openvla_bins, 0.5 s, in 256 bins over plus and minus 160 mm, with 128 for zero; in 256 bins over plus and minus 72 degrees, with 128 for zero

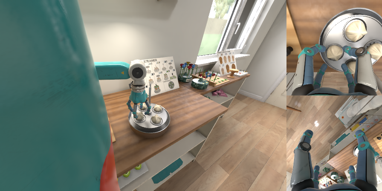R 328 -74 -29, 0 85 53, -50 -46 73, 126, tips 0 -73 123, 72 0 123, 0 72 123, -72 0 123. L -23 80 490, 0 84 54, 30 -51 81, 60, tips 0 37 123, 37 0 123, 0 -37 123, -37 0 123. Base. Head 60 32. Camera 427, 0 -85 -53

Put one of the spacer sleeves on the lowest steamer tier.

128 128 128 128 128 128 255 128 128 128 128 128 128 128 128 128 128 128 128 50 118 121 128 132 131 122 128 128 128 128 128 128 128 128 128 128 128 128 128 128 128 128 128
